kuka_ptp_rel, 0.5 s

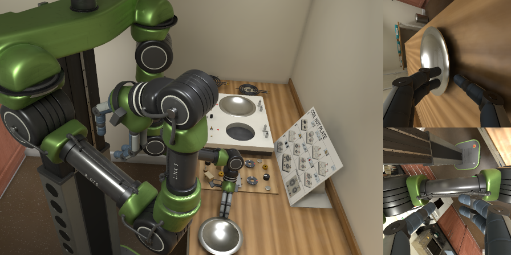R joints -1 61 118 -1 112 1, 304 -214 1597, -47 -1 -88, 88 0 -47, 40, tips 0 -29 145, 12 28 146, -12 28 146. L joints 36 -5 83 14 -82 -108, 397 283 891, 28 -77 -57, -21 54 -82, 21, tips 0 20 146, 12 -18 146, -12 -18 146. Torso joints 825. Base. Camera 689 -589 2049, -38 69 -62, 85 52 6

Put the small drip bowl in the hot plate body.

R: PTP_REL {A1 -0.06, A2 0.00, A3 -0.07, A4 -0.05, A5 0.05, A6 0.01}
R: GRIP(40.2)
L: PTP_REL {A1 -2.92, A2 -0.62, A3 0.63, A4 0.22, A5 0.69, A6 2.79}
L: GRIP(22.1)
